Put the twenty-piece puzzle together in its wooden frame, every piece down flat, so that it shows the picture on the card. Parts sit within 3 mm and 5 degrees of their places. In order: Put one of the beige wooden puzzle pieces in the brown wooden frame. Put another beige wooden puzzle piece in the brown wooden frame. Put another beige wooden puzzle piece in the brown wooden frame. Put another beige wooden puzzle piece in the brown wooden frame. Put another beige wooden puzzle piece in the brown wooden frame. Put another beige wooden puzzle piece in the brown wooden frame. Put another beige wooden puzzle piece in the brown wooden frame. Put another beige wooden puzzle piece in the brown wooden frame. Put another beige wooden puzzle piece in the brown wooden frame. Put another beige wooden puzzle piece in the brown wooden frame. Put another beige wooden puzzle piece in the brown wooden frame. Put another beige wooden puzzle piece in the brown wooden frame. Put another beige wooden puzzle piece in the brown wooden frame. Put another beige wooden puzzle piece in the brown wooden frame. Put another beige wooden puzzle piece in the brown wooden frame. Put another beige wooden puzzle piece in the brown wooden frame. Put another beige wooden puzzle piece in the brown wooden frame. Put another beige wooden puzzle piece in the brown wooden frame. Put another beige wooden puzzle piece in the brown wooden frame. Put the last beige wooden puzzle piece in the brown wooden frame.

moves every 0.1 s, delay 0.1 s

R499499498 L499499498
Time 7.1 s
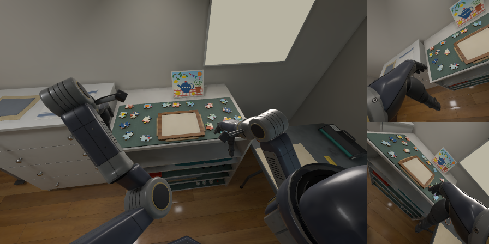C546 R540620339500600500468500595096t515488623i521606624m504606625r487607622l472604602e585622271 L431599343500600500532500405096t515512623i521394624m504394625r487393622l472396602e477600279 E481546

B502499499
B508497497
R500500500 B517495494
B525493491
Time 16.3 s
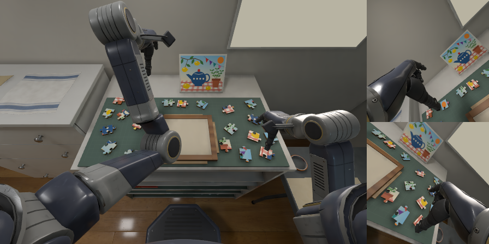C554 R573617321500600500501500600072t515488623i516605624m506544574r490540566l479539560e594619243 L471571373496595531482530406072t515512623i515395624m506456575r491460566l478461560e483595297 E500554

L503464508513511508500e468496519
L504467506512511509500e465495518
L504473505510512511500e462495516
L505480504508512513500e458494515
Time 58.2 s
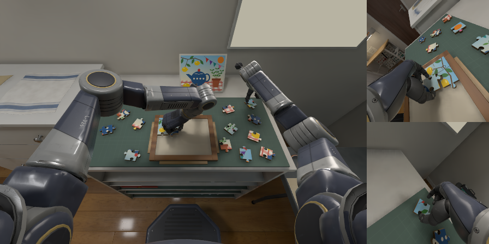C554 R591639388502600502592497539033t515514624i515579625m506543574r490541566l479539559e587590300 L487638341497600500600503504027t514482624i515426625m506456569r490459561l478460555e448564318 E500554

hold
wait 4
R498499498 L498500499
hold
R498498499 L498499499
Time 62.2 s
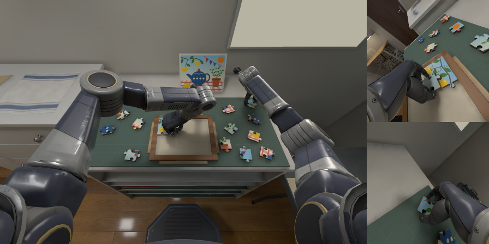C554 R591645388502600501591498541033t515514624i515579625m506543574r490541566l479539559e586592299 L487640341497600500600503502026t516482624i515425625m506456569r490459561l478460555e448565318 E500554

hold
hold
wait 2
Rt499505500i500495500 Lt500497500i500502500
Lt501500500i500501500
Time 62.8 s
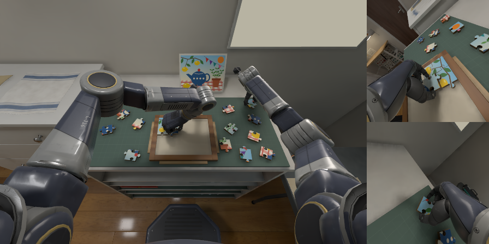C554 R591645388502600501591498541032t515514624i515579625m506543574r490541566l479539559e586592299 L487640341497600500600503502026t515482625i515425625m506456569r490459561l478460555e448565318 E500554

Rt500505500i500495500 Lt500502500i500498500
Rt500501500i500499500 Lt500503500i500497500
Rt501504499i501496499m500500498r500500498l500500499 Lt500503500i500496500
Rm500500497r500500497l500500498
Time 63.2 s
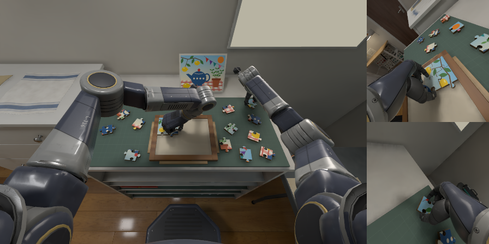C554 R591645388502600501591498541028t515517625i515576625m506543574r490541566l479539559e586592299 L487640341497600500600503502030t515485625i515423625m506456569r490459561l478460555e448565318 E500554

Ri500495500m500500497l500500497
Rt500504500m500500497r499500497
Rm500500497l500501498
Rr500501498
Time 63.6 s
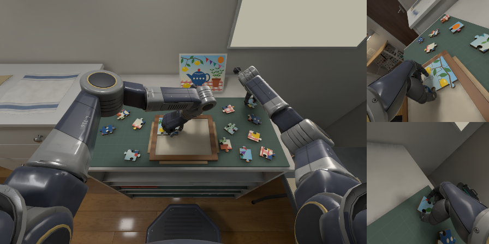C554 R591645388502600501591498541027t515517624i515575626m506544571r490540563l479539557e586592299 L487640341497600500600503502033t515486625i515421625m506456569r490459561l478460555e448565318 E500554

Lm500500503r500500502l500500502
Lm500500504
hold
L499497499r500500502l500500501
L499494499m500500501e500491500
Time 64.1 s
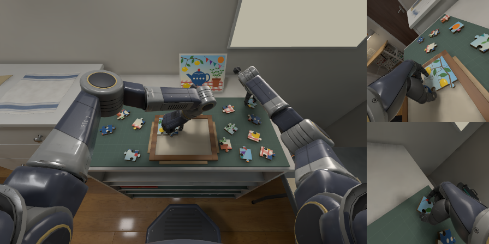C554 R591645388502600501591498541027t515517625i515575626m506544568r490541561l478540556e586592299 L487640341497600500600503502033t515486625i515421625m506456572r490459563l478460557e448565318 E500554

R499496498 L498491500501501500500t500499500m500500501r500500502l500500501e502487501
R499489498 L498489503500504500500m500500501e499485500
R497483498 L495489509500510500500m500500501r500500502e498485501
R493479497 L492492517500517500500l501501502
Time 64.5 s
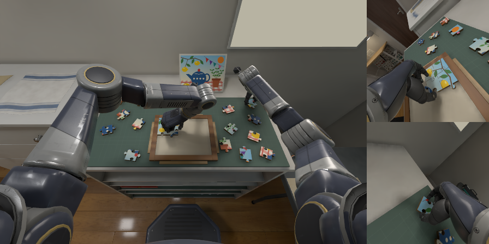C554 R591644388502600500591498541027t515517625i515575626m506544568r490541561l478540556e586592299 L486637342497600500600503500032t515486625i515421625m506456573r490459565l478460558e448561318 E500554

R486482494 L489495525500525500500
R477483491 L485495532500533499500l501501501
R465489486500501499500 L482498533500539499500
R453494482500502499500e488503505 L482499532501541500500
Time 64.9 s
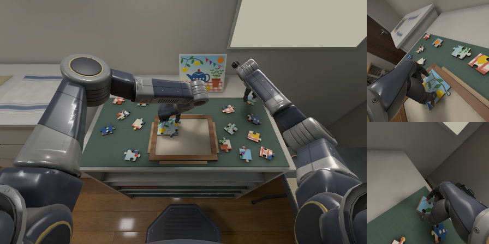C554 R585636386502600501591498541027t515517625i515575626m506544568r490541561l478540556e586591299 L482634353497600501593503463032t515486625i515421625m506456574r490459566l479461560e441554318 E500554

R446497480500503500500e483503508 L482499528501542500500
R445499479500504500500 L482499525500542499500
R444500479499505500500 L482499521500542499500e456490485
R444499479499506500500 L482499518501542499500e460489483
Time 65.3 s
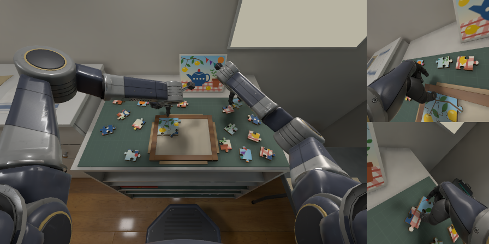C554 R563634378503600502593497536027t515517625i515575626m506544568r490541561l478540556e580593302 L475634367498600502552502414032t515486625i515421625m506456574r490459566l479461560e425549314 E500554

R445499479500506500500 L483499513501541499500e461494481
R447500480500506500500 L484499509500539499500e466495481
R453500482499506501500 L485500505500535499500e477494485
R464500485499505501500e476491509 L489499503501528499500e485494489
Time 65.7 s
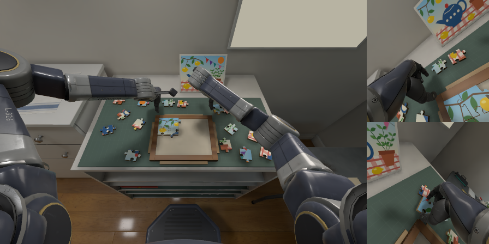C554 R539634369503600501596497528027t515517625i515575626m506544568r490541561l478540556e566595306 L467635373499600502491502400032t515486625i515421625m506456574r490459566l479461560e409545307 E500554

R472499489500505500500e485479513 L492499501501522499500
R476499490500505500500e487475513 L493499500500520499500
R476499489500504501500t499504499i501496499l500500499e484480510 L492499499500520500500e480526488
R474500489500504501500e481483508 L492499497501522500500e473546485
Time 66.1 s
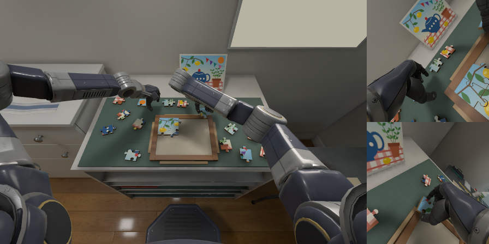C554 R526634364503600501598497521027t515517625i515575626m506544568r490541561l478540556e558588311 L463634374501600502459502409032t515486625i515421625m506456574r490459566l479461560e403544302 E500554

R473501489500505500500e477485506 L491500495500524500500e477555483
R473500489500505500500e474488504 L490499495500524500500e487554486
R474502489499505500500e474490502 L489499492501529500500e496549489
R474505489499505501500e473494499 L487499488501536500500
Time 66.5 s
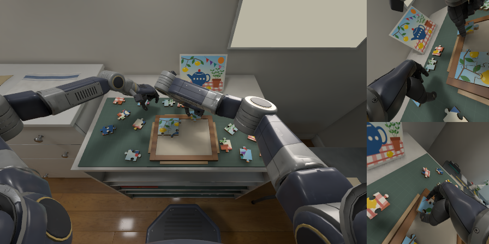C554 R512635359503600501599497512027t514517624i515575625m506544568r490541561l478540555e549582314 L459634373502600502428503431032t515486625i515421625m506456574r490459566l479461560e393565295 E500554

R477505491500504501500 L485500484500540500500
R483505493500503500500 L484500480500542501500
R490506494500503500500 L485500477500541501500
R495505496 L486501475500538501500e511498511
